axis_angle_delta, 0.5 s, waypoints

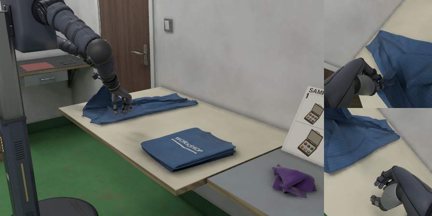R 337 -254 907, -13 -4 -99, 96 25 -14, 25, tips 15 27 124, 21 67 125, 4 67 126, -12 67 121, -28 69 109. L 465 122 948, 4 -2 -100, -94 35 -4, 0, tips 15 -38 126, 22 -52 126, 3 -51 126, -13 -47 122, -28 -49 109. Base. Camera -461 -1734 1489, 55 77 -32, 81 -59 -2

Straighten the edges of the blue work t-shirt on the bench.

right position: 0.4 -4.1 0.1; rotation: -0.62 0.76 0.19 0.4; gripper: 2.5; thumb: 0.0 0.0 0.0; index: 0.0 0.0 0.0; middle: 0.0 0.0 0.0; ring: 0.0 0.0 0.0; little: 0.0 0.0 0.0
left position: -1.8 -5.6 0.0; rotation: -0.04 -0.20 0.98 8.5; gripper: 0.1; thumb: 0.2 -2.4 -0.9; index: -0.2 1.3 -0.5; middle: 0.1 0.5 -0.2; ring: 0.0 -0.1 0.0; little: 0.0 0.0 0.0
base: 0.0 0.0 0.0
